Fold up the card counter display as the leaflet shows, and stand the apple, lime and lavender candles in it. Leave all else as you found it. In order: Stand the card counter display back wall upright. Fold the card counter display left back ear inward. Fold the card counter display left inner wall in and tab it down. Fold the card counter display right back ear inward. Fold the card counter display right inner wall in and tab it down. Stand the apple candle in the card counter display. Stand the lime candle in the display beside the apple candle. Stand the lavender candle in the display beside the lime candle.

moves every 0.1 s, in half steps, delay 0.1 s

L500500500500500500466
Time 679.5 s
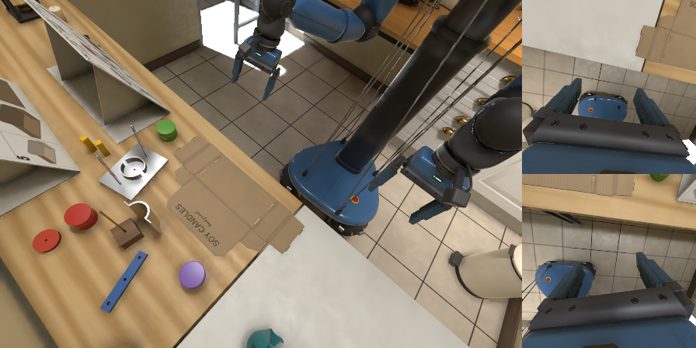C560 R507626389482597487411490544094e587590430 L584612297481597487424494565094e656585348

R512496485502478505500 L503496516504478508500
R530492464505442510500 L508488537507442522500
R541490451505418515500 L512486551509420529500
R545488446507414515500 L512486555509416529500
R547488447507414515500 L512486555511414529500
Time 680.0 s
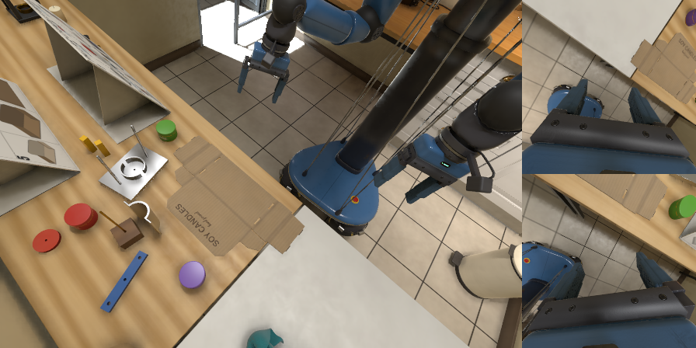C560 R513625381481596482402480499094e590591431 L586610305473594481406478525067e662588354

R545490446505412515500 L512490555515414529500
R546492444505412515500 L512494555520414526500
R546494442507414515500 L514498556525416526500
R546494444505414515500 L515502554524416528500
R545494446501414515500 L515506554524416528500
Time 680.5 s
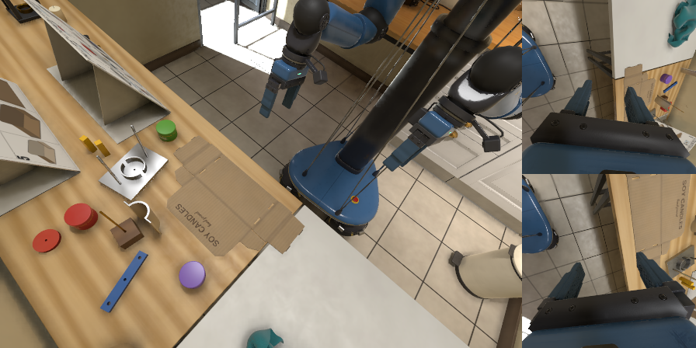C560 R526622366485595474439471427094e593591430 L589608321468591472427458446060e673591364

R544494448498414516500 L515510554526416528500
R546496449498414516500 L513518552526416528500
R547498447498414516500 L511524546526416528500
R547500447498414516500 L510532544525418530500
R547500447498412516500 L510538542525418532500
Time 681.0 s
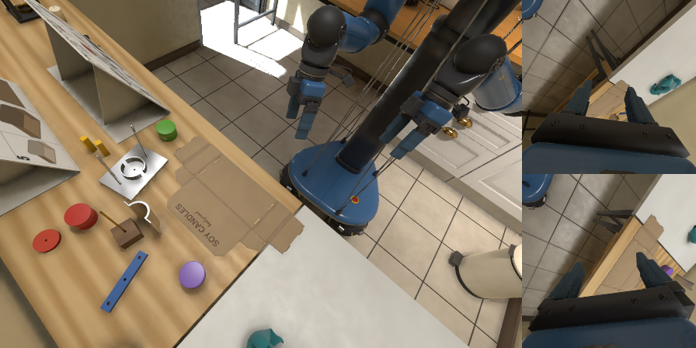C560 R539622351496594465517467407094e592591428 L593613335468589467502466406060e683591368

R546500449498412516500 L510542538524418534500
R545500450498414516500 L510544538524418534500
R545502452500414517500 L512544538524418534500
R547502451496414516500 L509532529518440526500
R549502447491414514500 L504514512509472512500
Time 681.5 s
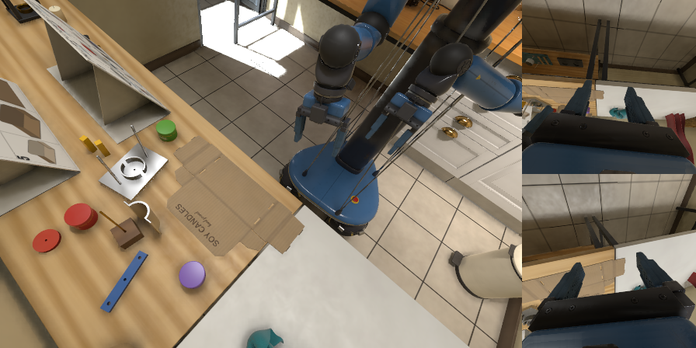C560 R551622337509594467584475452094e589589421 L596624345468586461573496432060e692591369

R549504445489414513500
R549506445488412510500
R550506448488412510500
R550506450488414510500
R548508449488414510500
